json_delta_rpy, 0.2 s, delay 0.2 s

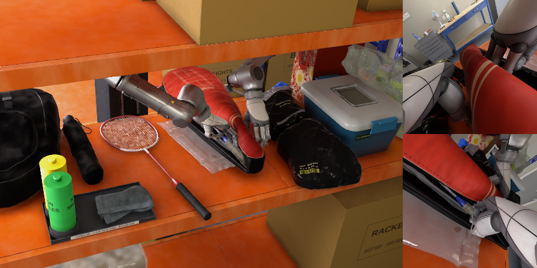R 647 -170 48, 13 -8 -99, 29 96 -4, 30, tips 28 83 93, 26 129 127, 7 131 133, -12 127 127. L 700 -34 46, -3 -6 -100, -92 38 1, 82, tips 10 -1 134, 23 -99 135, 6 -99 135, -11 -93 132. Base. Camera 1612 -1270 1064, -57 61 -55, 70 71 5

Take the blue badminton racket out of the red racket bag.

{"right": {"grip": 0.34, "middle": {"middle_x": -0.3, "middle_y": 13.0, "middle_z": -4.9}}, "left": {"grip": 0.77}}
